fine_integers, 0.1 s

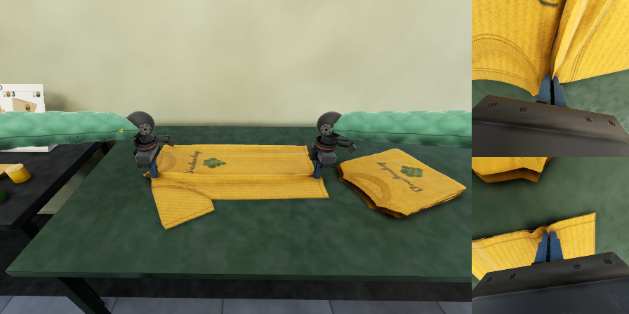R 768 -308 31, -1 0 -100, -100 0 1, 3. L 770 307 32, 0 0 -100, -100 0 0, 4. Base. Head 0 36. Camera 152 0 562, 81 0 -59, 0 -100 0
76762,-30825,3094,22145,-22213,-40,343,76957,30710,3218,22204,-22206,-13,401,0,0,0,-11,6196

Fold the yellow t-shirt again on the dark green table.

77250,-30934,4850,22129,-22220,-15,198,77447,30796,4981,22208,-22200,-37,226,4,-20,-2,-17,6196
